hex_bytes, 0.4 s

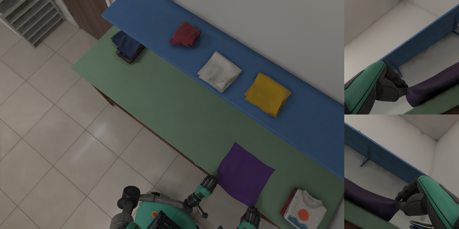R 423 1168 -192, 47 18 86, 9 -98 16, 0, tips 16 41 125, 22 52 126, 5 47 126, -12 47 122, -28 48 110. L 242 1168 -54, 67 18 72, -13 98 -13, 0, tips 13 -39 125, 21 -47 124, 4 -48 126, -13 -47 121, -28 -49 109. Base. Camera 1219, 0 96 27, 100 0 0

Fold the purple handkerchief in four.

7D09E98089217E680AFFF8007F080A8008008008008008008008008008008008007EF6188106C87E27FDFFF800800800800800800800800800800800800800800800800800800
